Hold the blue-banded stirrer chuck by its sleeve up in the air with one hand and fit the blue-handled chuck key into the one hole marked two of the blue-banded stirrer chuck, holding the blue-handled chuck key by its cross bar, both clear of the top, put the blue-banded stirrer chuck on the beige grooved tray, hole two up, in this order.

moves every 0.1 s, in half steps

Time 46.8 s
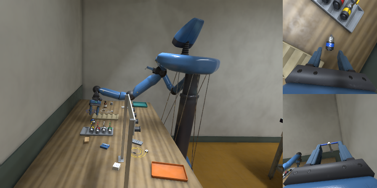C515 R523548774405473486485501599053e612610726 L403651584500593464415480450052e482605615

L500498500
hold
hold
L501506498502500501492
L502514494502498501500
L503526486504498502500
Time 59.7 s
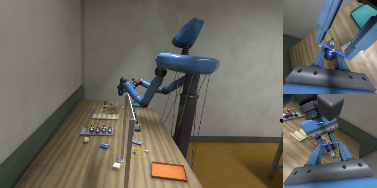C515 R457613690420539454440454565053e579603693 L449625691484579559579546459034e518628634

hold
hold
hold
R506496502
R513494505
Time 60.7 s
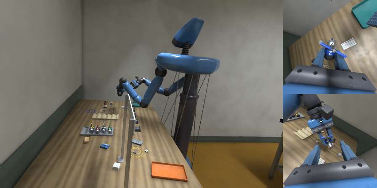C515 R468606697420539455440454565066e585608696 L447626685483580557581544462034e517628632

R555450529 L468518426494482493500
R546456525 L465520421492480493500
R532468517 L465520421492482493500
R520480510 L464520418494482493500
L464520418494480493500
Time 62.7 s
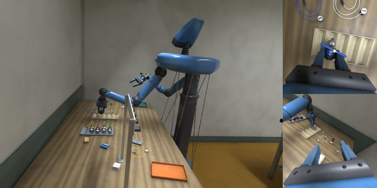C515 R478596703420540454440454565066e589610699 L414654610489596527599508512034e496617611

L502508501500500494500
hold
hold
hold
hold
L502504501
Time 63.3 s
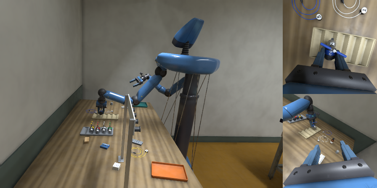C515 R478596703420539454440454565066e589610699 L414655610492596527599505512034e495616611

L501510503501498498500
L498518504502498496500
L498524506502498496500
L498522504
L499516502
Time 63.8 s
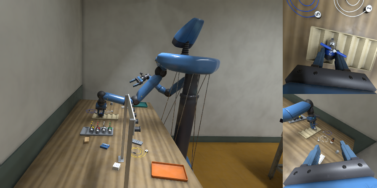C515 R478596703420540454440454565066e589610699 L413662611494596528599502514034e494616611

L502510501
L502504501
hold
hold
L500500500501500498510
L501500498501500498508
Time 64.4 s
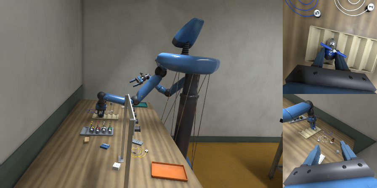C515 R479596703420539454440454565066e589610699 L413663611495596528599502514034e494616611

hold
hold
L502498501
hold
L500498500
L501492498
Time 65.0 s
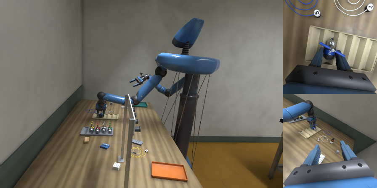C515 R479596703420539454440454565066e589610699 L413663611495596528599501514042e494615611

L500482494499500502512
L502466490500500504500
L502450486499500508500
L501438481497500512500
L502430479497500518500
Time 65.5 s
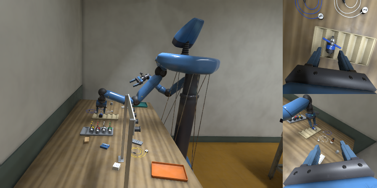C515 R479596703420539454440454565066e589610699 L414652608489596527599508514054e495616610

L506428481497500523500
L510430480498500527500
L514436482497500529500
L516444487495500528500
L513458490496500520500
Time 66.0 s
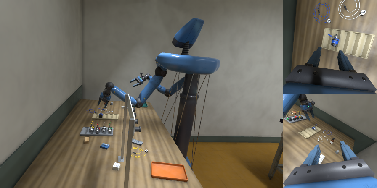C515 R479596703420539454440454565066e589610699 L417634603465591523593533513054e503621609

L509472495499502513500
L503488497500502506500
hold
hold
hold
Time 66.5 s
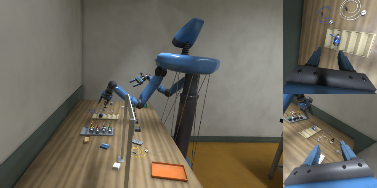C515 R479596703420539454440454565066e589610699 L418630602459588523591539512054e505622609

hold
hold
hold
hold
hold
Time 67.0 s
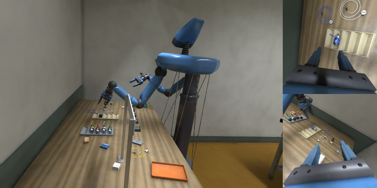C515 R479596703420539454440454565066e589610699 L418630602459588523591539512054e505622609

done
